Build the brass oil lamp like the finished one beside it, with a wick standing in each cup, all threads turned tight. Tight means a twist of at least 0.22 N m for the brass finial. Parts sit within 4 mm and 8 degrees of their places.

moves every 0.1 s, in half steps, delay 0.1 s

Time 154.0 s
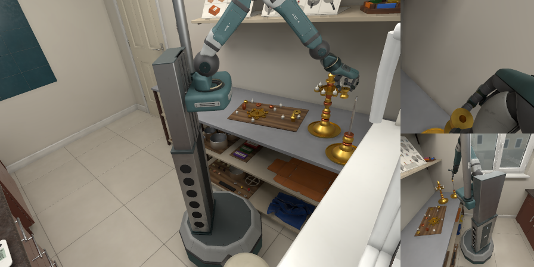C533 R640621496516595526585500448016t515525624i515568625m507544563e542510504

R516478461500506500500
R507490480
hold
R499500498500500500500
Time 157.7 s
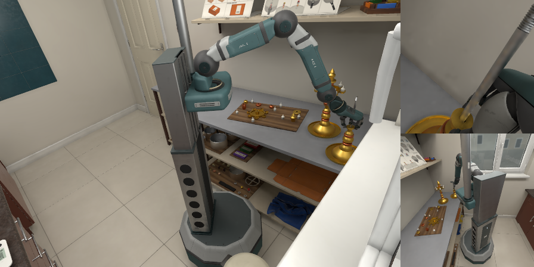C533 R648671494516595527585500447020t515522624i515570625m507544563e568547500

Ri500503500m500499504
Ri500502500m500499507
R494498492t500499500i500502500m500499507
R487496479500504500500m499500506
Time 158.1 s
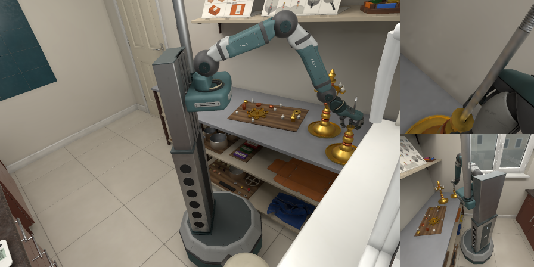C533 R648671494516595526585500447024t515519624i515574625m507543568e568546499

R477492465500506500500m499501504
R463488453500510500500
R454490464500508500500m500500502
R450494490t500499500i500501500
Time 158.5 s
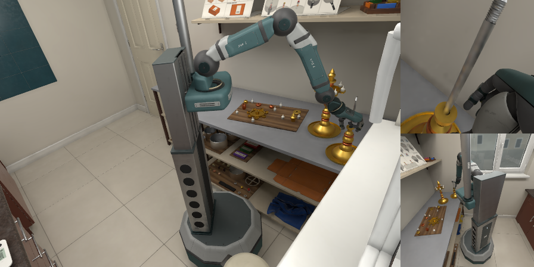C533 R642669486518595525582500443026t515519624i515575625m506544573e565542495

R443502524500498500500t500497500i500503500
R439506555500492500500t500497500
R434510576501488502500
R434510583501486502500
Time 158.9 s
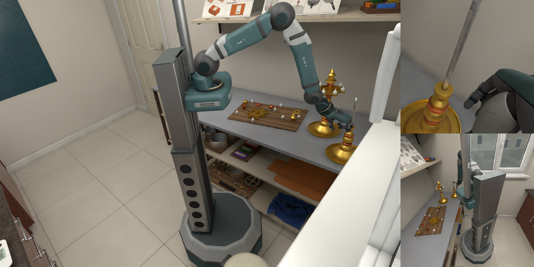C533 R630669493518595526584499445029t515516624i515578625m506543574e564538499

R436512589500484500500t500499500
R440512594500480500500
R445512598501480502500
R448512601501478502500
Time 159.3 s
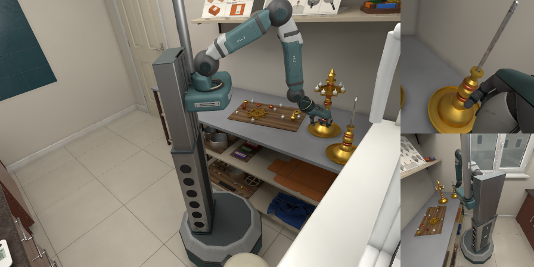C533 R614672514513595528591500458030t515515624i515578625m506543574e564536509

R453514604500476500500
R458514605500474500500
R462514607501474502500
R468512608501474502500
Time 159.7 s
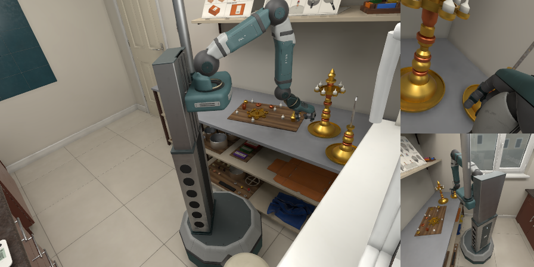C533 R606674533509595529596499473030t515515624i515578625m506543574e565538523

R470514611501474502500
R473514612502472499500
R472512610502472499500
R472512610500474500500
